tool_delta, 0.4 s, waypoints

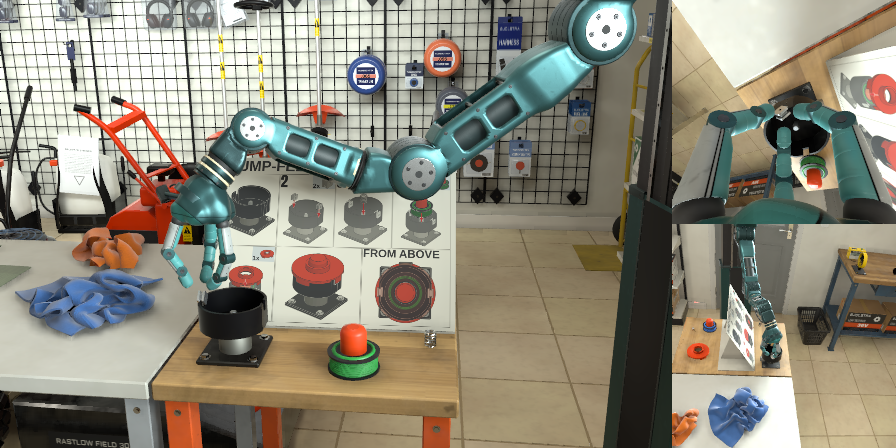R -219 413 1055, -9 99 -9, 90 12 42, 27, tips 0 -22 152, 19 11 153, -19 11 152. Base. Camera 1385, -1 30 95, 100 2 0

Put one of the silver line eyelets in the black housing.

R501503518500500500501t500500500i501500500m500500500 B500500500
